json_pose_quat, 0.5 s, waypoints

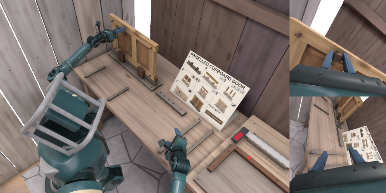R 462 10 225, 17 87 -46, 53 32 79, 67. L 343 781 323, 88 48 0, 45 -82 34, 30. Base. Camera 206 -525 1170, 15 64 -75, 98 -21 1
{"right": {"position": [0.462, 0.010, 0.225], "rotation": [0.075, -0.279, -0.808, -0.514], "gripper": 0.067}, "left": {"position": [0.343, 0.781, 0.323], "rotation": [0.055, -0.644, -0.291, -0.705], "gripper": 0.030}, "base": [0.000, 0.000, 0.000]}

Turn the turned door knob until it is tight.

{"right": {"position": [0.462, 0.010, 0.224]}, "left": {"position": [0.344, 0.782, 0.320], "rotation": [0.401, -0.706, 0.071, -0.579], "gripper": 0.021}}
